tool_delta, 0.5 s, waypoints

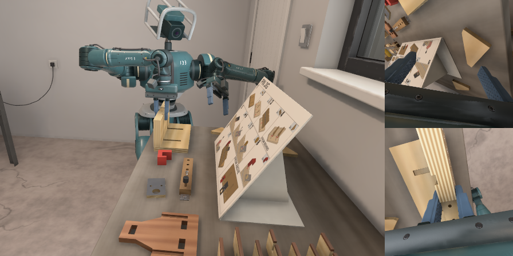R -101 302 862, 0 100 -6, -100 0 4, 24. L 123 291 978, 3 71 -70, 63 53 57, 110. Base. Camera 1240, 2 37 93, 100 -5 0

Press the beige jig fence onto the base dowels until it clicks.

R499502511499499500476 L500500502500500500500 B500500500
